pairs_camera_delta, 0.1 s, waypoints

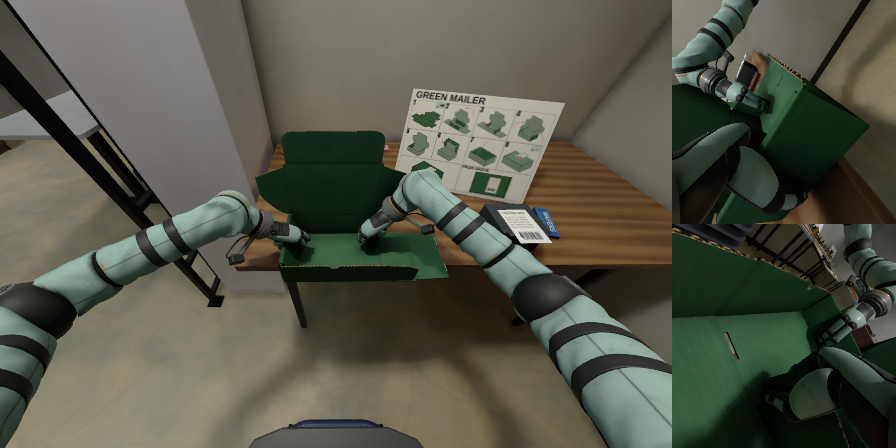R 90 51 612, -1 54 84, -96 24 -16, 0, tips 21 35 103, 17 43 104, 5 37 100. L -111 60 588, -1 45 89, -99 11 -6, 24, tips 13 -18 104, 18 -54 105, 4 -56 104. Base. Head 0 34. Camera 1279, 0 -68 -73

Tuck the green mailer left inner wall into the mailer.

R: position x=+0 y=+6 z=+6 rotation rx=-1.0 ry=+0.5 rz=+0.2 thumb thumb_x=-2 thumb_y=+32 thumb_z=-21 index index_x=-1 index_y=-23 index_z=-14 middle middle_x=-1 middle_y=-2 middle_z=-1 | L: position x=-6 y=-1 z=+4 rotation rx=+5.4 ry=-1.7 rz=+1.9 grip=-16 thumb thumb_x=+1 thumb_y=-7 thumb_z=-1 index index_x=-1 index_y=+13 index_z=-4 middle middle_x=+0 middle_y=+3 middle_z=-1 | base forward=+0 left=+0 turn_left=+0.0 | head pan=+0.4 tilt=+0.0
